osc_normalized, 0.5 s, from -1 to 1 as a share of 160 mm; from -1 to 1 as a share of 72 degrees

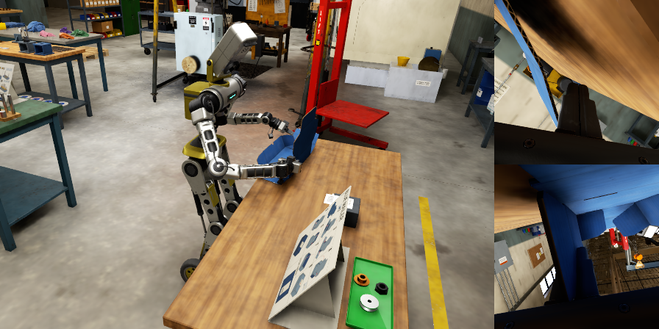R 478 -28 62, 13 97 -22, -99 14 1, 2. L 395 342 43, 91 8 -41, -28 85 -45, 0. Base. Camera 766 -1634 887, -29 84 -47, 94 34 4

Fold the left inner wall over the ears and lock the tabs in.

[0.003, 0.009, -0.010, -0.008, 0.002, 0.000, 1.00, -0.046, -0.225, 0.199, -0.443, -0.211, 0.049, -0.19, 0.000, 0.000, 0.000]
